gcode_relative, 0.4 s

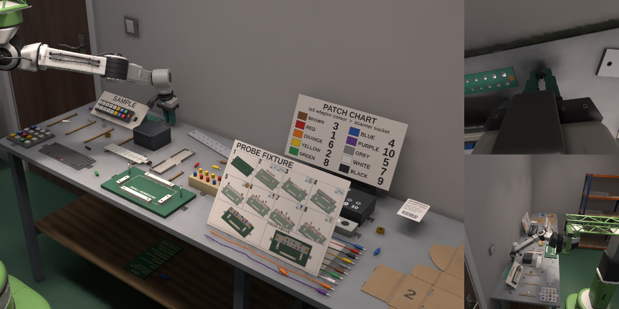R 954 -190 28, 20 0 -98, 1 -100 0, 18. Base. Camera -664 -1680 1079, 71 50 -49, 59 -81 3

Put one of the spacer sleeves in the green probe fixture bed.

G91 G1 X0.2 Y-0.1 Z28.6 A0.0 B0.0 C0.0 S9.2
